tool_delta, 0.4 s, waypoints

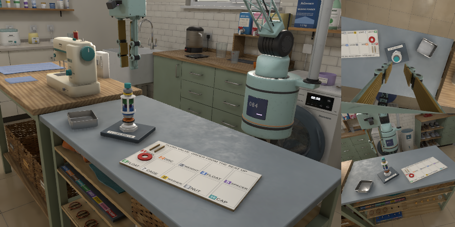R -153 189 1111, 1 100 2, -70 -1 72, 46. Camera 477, 1 33 94, 100 -3 0

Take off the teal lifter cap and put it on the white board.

R507497500501502500500
